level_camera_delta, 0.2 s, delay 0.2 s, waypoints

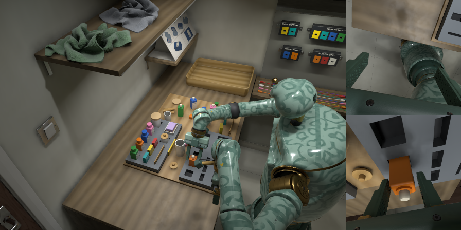R 68 976 767, -19 87 -46, 93 1 -37, 44. L 148 827 513, 0 100 0, 37 0 93, 110. Base. Camera 1058, -2 67 74, 100 3 0

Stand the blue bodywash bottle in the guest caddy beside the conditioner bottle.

R500461511501500500500 L500501500 B500500500
